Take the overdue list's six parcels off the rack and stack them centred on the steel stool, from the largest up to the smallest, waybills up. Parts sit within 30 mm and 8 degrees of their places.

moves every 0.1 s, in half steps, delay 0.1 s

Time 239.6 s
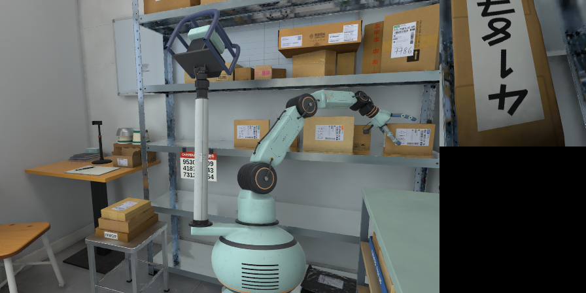C509 R715540571578562488549451572142t500418646i571541647m429541647e588507542

R500500500479494505500
R501500502478494503500
R502498499478492503500
R500500497479492505500
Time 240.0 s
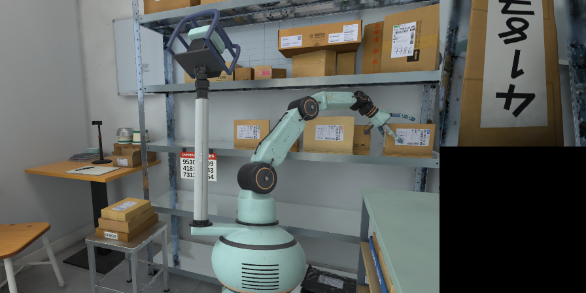C509 R716540571576562483546466582142t500418646i571541647m429541647e590510544

R500500500480492507500
R500500500479492505500
R499502498479492505500
R499502498480492507500
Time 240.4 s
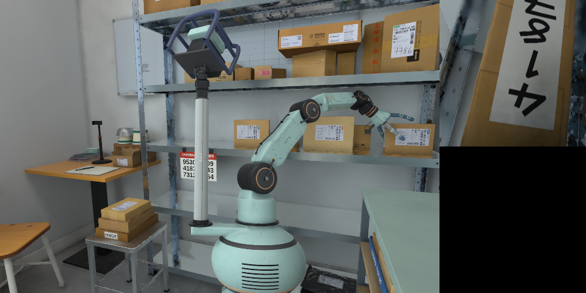C509 R715540570575563478542481589142t500418646i571541647m429541647e592512545

R497504500480492509500
R498506497480494509500
R498508497483494507500
R499506498486496505500
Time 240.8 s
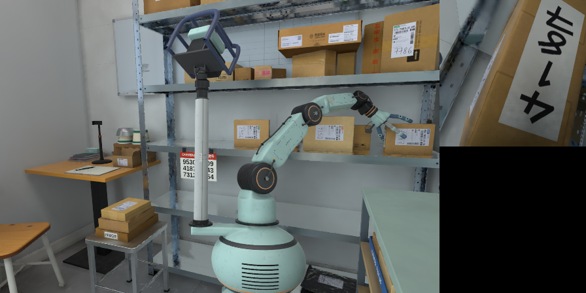C509 R715541570572564473538496592142t500418646i571541647m429541647e594516546

R499504498492498503500
hold
hold
hold
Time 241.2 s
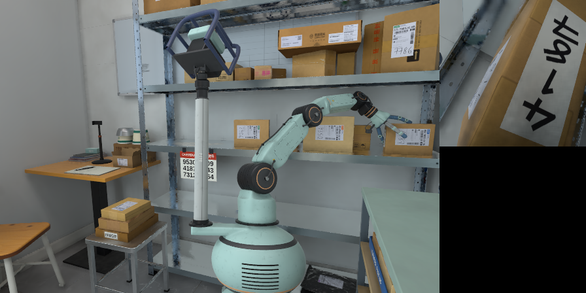C509 R715541569571564471537500593142t500418646i571541647m429541647e595517546

Rt500502500i500500499m501499499
Rt500510503i492495502m510494503
Rt500524507i489494504m512493504
Rt500524506i488493503m513493503
Rt500524504i490494502m510495501
Rt500525502i493496501m507496501
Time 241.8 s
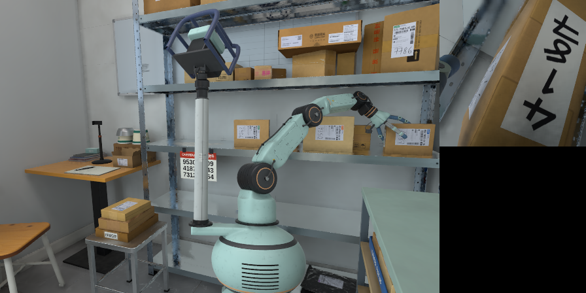C509 R715541569571564471537500593115t500441653i560535650m442534650e595517546

Rt500525500i493496500m506496500
Rt500524498i494496500m506496500
Rt500518497i494497499m505497499
Rt500524494i494496499m505496499
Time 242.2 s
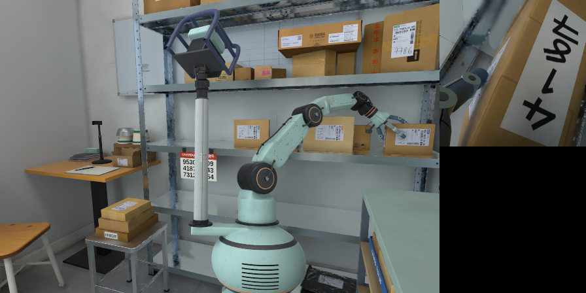C509 R715541569571564471537500593089t500464654i553532650m448531650e595517546

Rt500526493i494494500m505494500
Rt500526492m505493500
Rt500526491i495492501m504491500
Rt500526491i496492501
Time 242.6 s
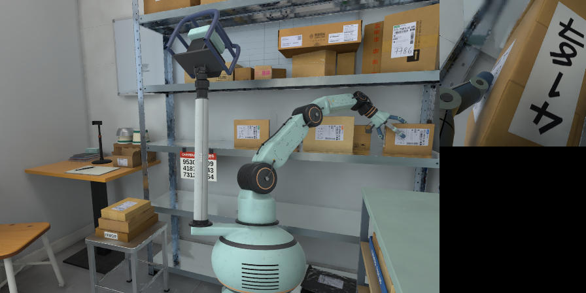C509 R715541569571564471538500593087t500470653i552535648m449536648e595517546

R496494498497500500500t500526491
R489488495491500501500
R483478493487500502500
R476470487482500503500
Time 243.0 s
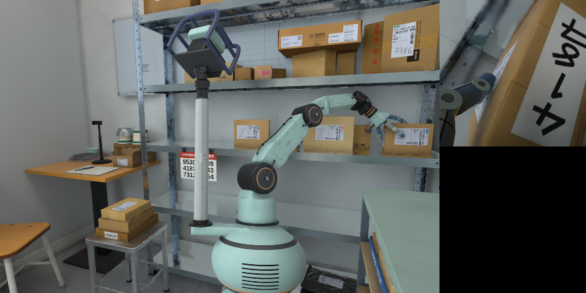C509 R713540569570564469537504593087t500472652i553537648m449538648e594516547

R474468484478502503500
R474474481479502505500
R476484480479504508500
R475492471475504510500
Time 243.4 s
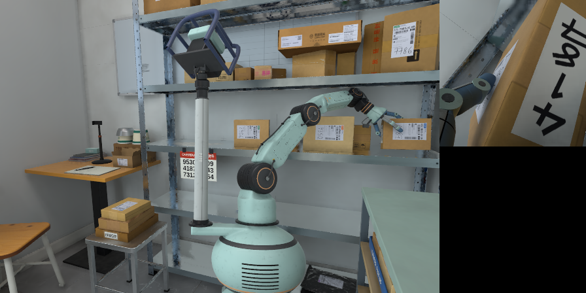C509 R708535565567562459538519591088t500473652i553537648m449538648e593515548

R476496466473504514500
R474494457474506516500
R476496453476506517500
R478496449475504520500
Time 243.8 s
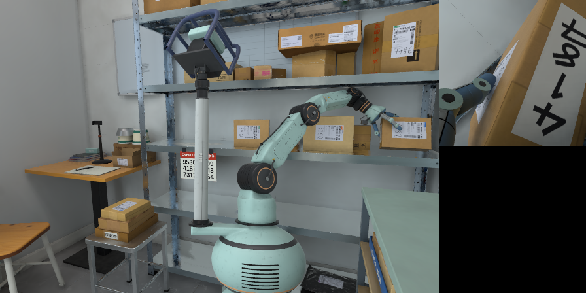C509 R702534557558560446537540584088t500473652i553537648m449538648e592515547

R481498452477504519500
R486504466482504516500
R491508480485502510500
R493514490489500508500
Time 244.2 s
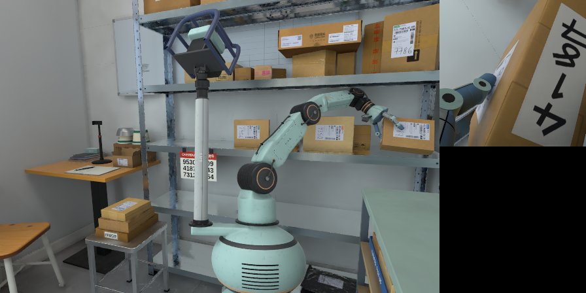C509 R698534548549559436532557576088t500473652i553537648m449539648e593515546

R495512496492500506500
hold
R498500501497500500500
hold
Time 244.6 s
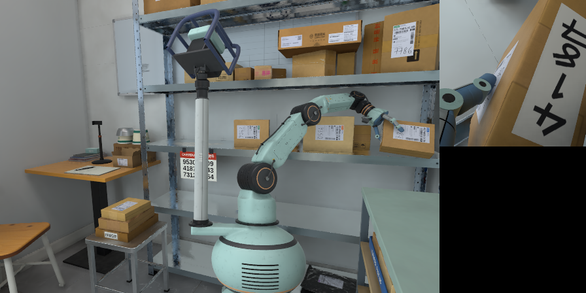C509 R698536547547558433529561573088t500473652i553537648m449539648e593515547

hold
B497501500
B489504500
R499496498 B477507500
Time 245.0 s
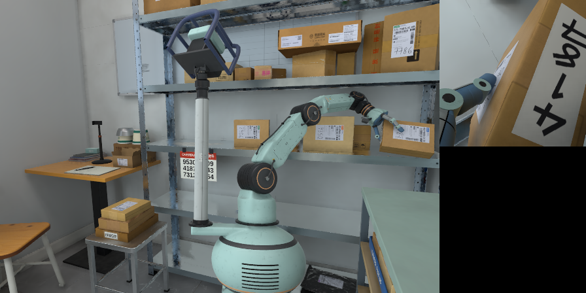C509 R697537546547557433529562573088t500473652i553537648m449539648e592515545

B465511500
B455514500
B447516500
B441518500
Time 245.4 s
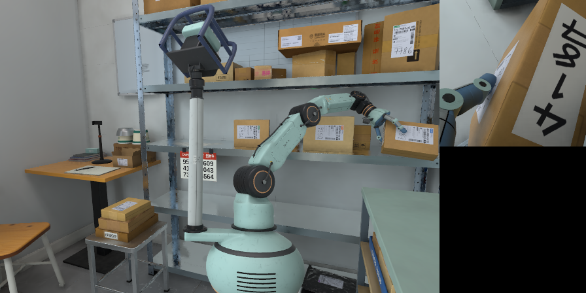C509 R691537531547557433529562573088t500473652i553537648m449539648e585515528

B439519499
B438519499
B441518500
B446517500
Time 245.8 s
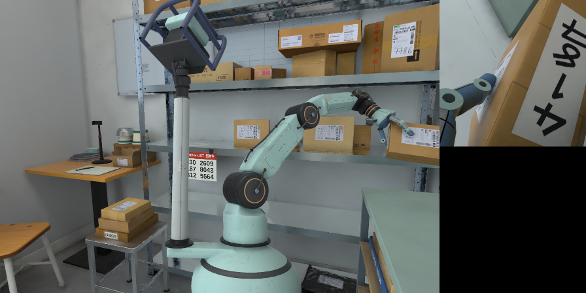C509 R680536504547557433530562573088t500473652i553537648m449539648e575515502

B453515500
B461512500
B472508500
B484505500
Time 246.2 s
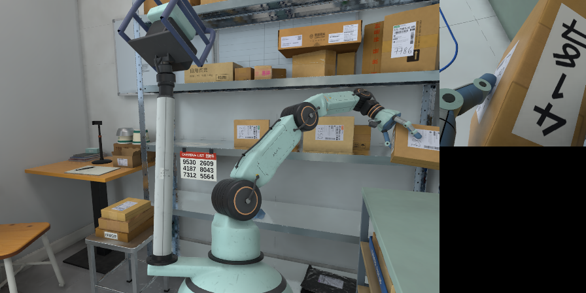C509 R672536485547557433530562573088t500473652i553537648m449539648e568515485

hold
B501502502
B504504505
B504507509
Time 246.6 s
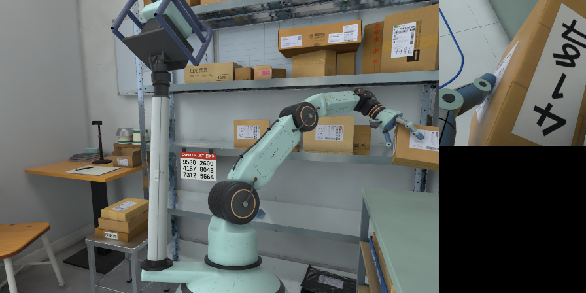C509 R671537484547557433529562573088t500473652i553537648m449539648e566515485

B505510513
B506513516
B507515519
B508517522
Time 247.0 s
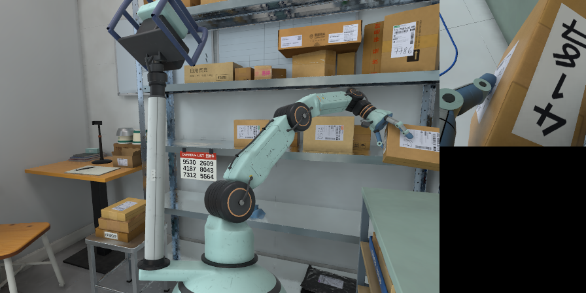C509 R665537494550557435526562574088t500473652i553537648m449539648e559515491

B509520525
B511523528
B513525531
B513526533
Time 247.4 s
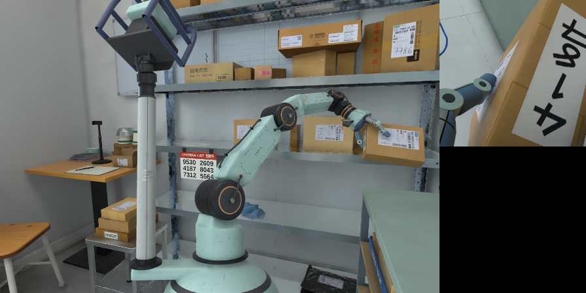C509 R652536511555557439520562576088t500473652i553537648m449539648e546515500

B514528535
B515530538
B516532540
B516533542
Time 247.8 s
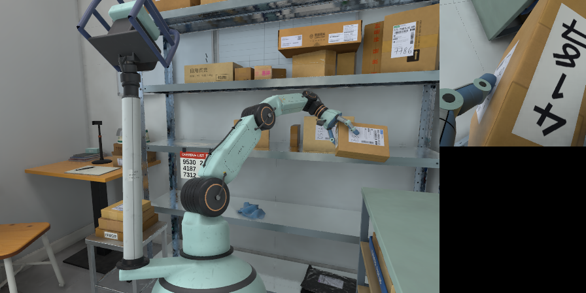C509 R631536534561557445512562578088t500473652i553537648m449539648e527515511

B517535544
B517536546
B518538547
B519539549
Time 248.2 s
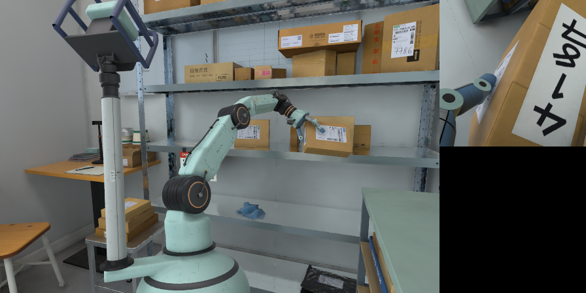C509 R604537558568557454501562579088t500473652i553537648m449539648e503515522

B519539549
B519540551
B519541551
B519541551
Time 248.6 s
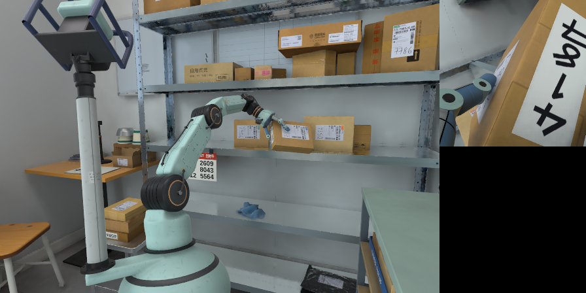C509 R568536581574557465489562578088t500473652i553537648m449539648e474515530

B520541551
B520541551
B519541551
B519541551
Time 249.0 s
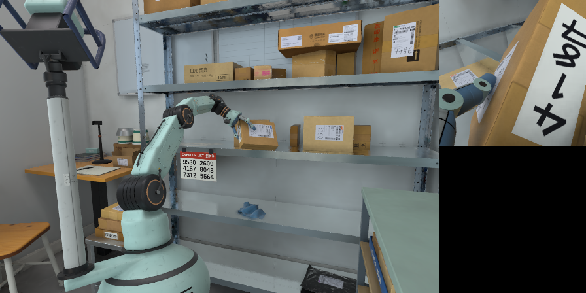C509 R529537598579557477477562575088t500473652i553537648m449539648e444515533

B519540550
B519540550
B519538548
B518537547
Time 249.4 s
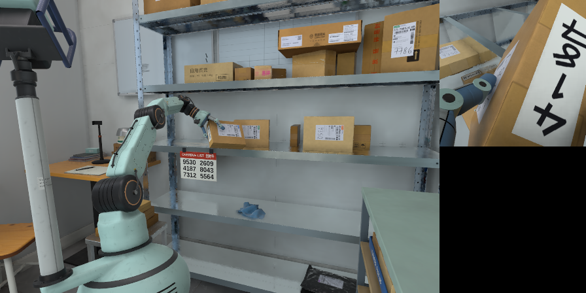C509 R489536609581557489466562571088t500473652i553537648m449539648e415515532

B517536546
B517535544
B516533541
B516532540
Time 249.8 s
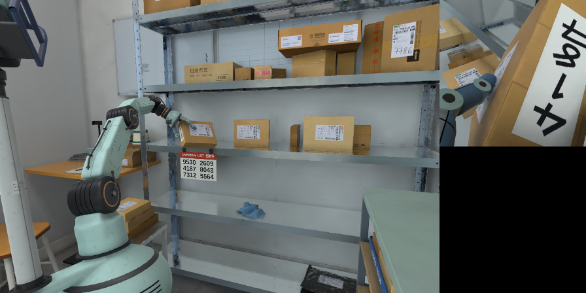C509 R452536613582557500457562566088t500473652i553537648m449539648e390515527

B515529537
B514528535
B512526532
B511523530
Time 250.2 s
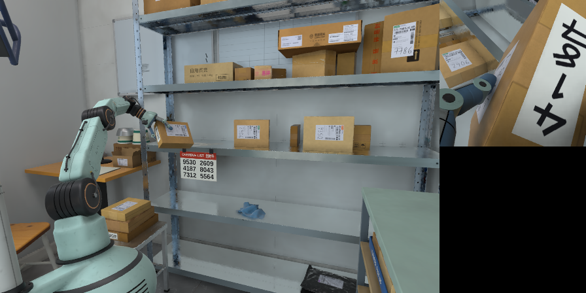C509 R421536613582557509450562561088t500473652i553537648m449539648e370515521

B511521527
B510519523
B509517521
B507514518
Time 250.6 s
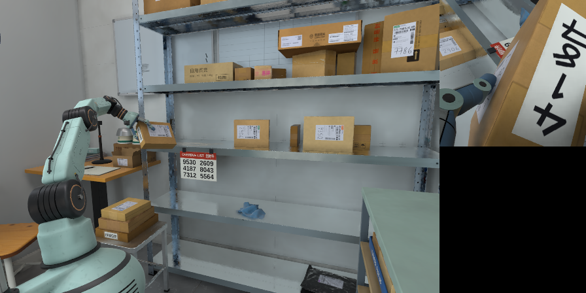C509 R400536611581557515445562557088t500473652i553537648m449539648e356515515

B506511515
B504509511
B503506508
B502504505
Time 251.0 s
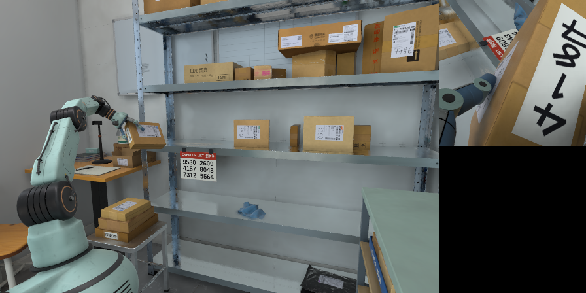C509 R389536609580557519443562554088t500473652i553537648m449539648e350515512

hold
hold
hold
hold
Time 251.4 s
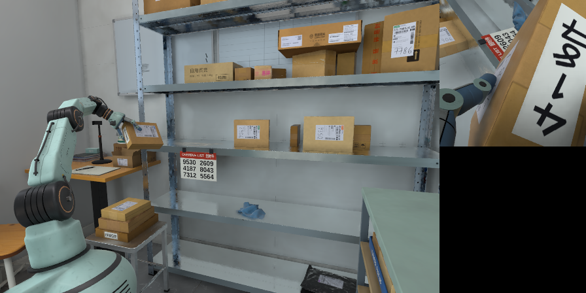C509 R388536609580557519443562554088t500473652i553537648m449539648e350515512

hold
R492512502498500496500
R481530504494498494500
R463560509489496491500
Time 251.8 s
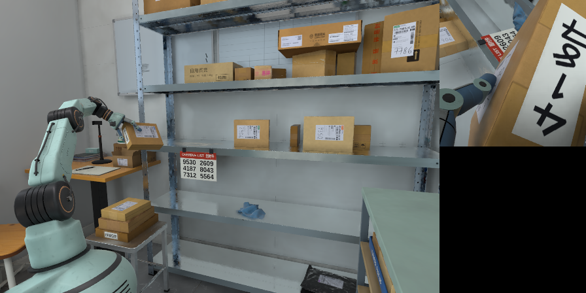C509 R386540610581556518444564552088t500473652i553537648m449539648e348517513

R452584511485494486500
R440604511483490482500
R435610508484490480500
R436610503484488480500
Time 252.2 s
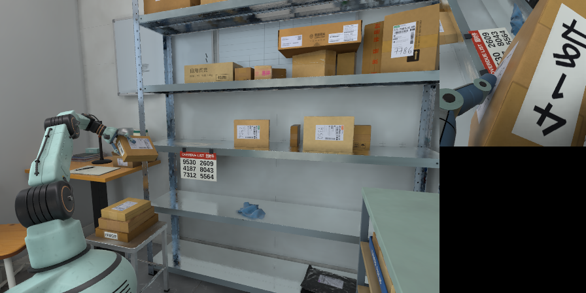C509 R374560612586548517449576541088t500473652i553537648m449539647e341526517

R438612500484488480500
R437614494485486478500
R438612493487484477500
R437614487486482474500
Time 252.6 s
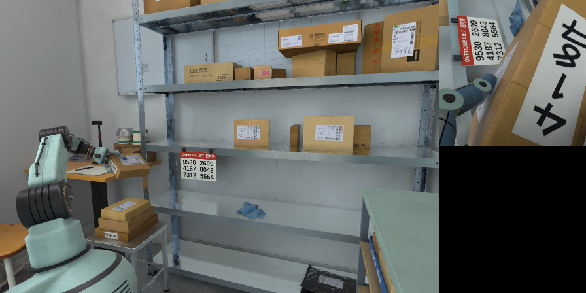C509 R361585612590537522458587526088t500474652i553538648m449539647e331538519

R439614484488482471500
R442610479489480469500
R445608474490478467500
R448604473491478466500
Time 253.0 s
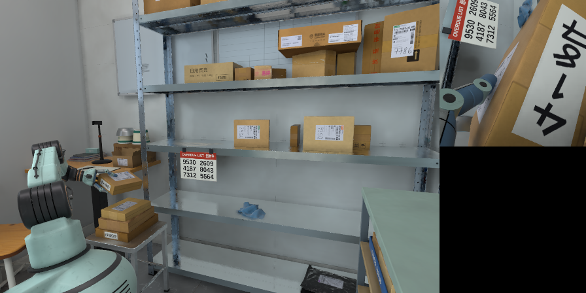C509 R348609608593518533477596512088t500474652i553538648m449539647e321553519

R454594475492480468500
R459580478494482472500
R468566484496484476500
R475554491498488482500
